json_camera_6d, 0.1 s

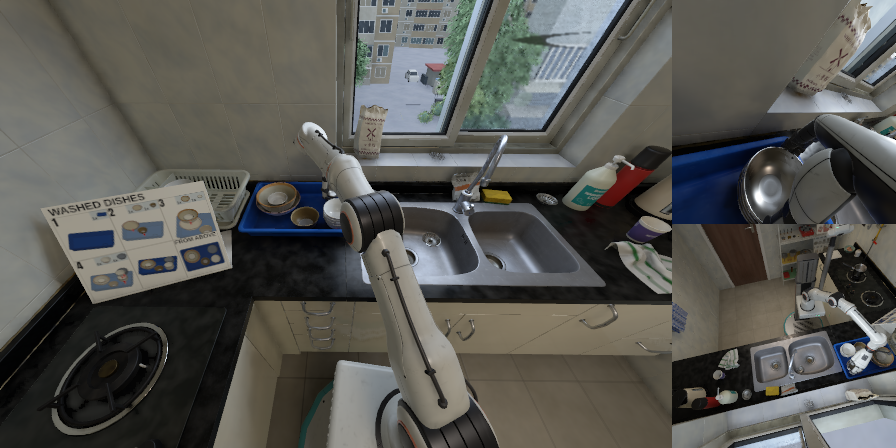R 9 -155 959, 0 71 71, 76 -46 46, 116, tips 21 -4 178, 33 137 180, 9 130 178, -14 61 79, -31 59 72. Base. Camera 1480, 0 -70 -71
{"arm": {"position": [0.009, -0.155, 0.959], "rotation": [-0.645, -0.539, 0.543, 0.765, -0.455, 0.456], "gripper": 0.116, "thumb": [0.021, -0.004, 0.178], "index": [0.033, 0.137, 0.180], "middle": [0.009, 0.130, 0.178], "ring": [-0.014, 0.061, 0.079], "little": [-0.031, 0.059, 0.072]}, "base": [0.000, 0.000, 0.000]}

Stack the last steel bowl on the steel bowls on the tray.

{"arm": {"position": [0.009, -0.154, 0.959], "rotation": [-0.645, -0.538, 0.543, 0.765, -0.455, 0.457], "gripper": 0.101, "thumb": [0.021, 0.002, 0.179], "index": [0.033, 0.138, 0.180], "middle": [0.009, 0.126, 0.178], "ring": [-0.014, 0.061, 0.079], "little": [-0.030, 0.059, 0.073]}, "base": [0.000, 0.000, 0.000]}
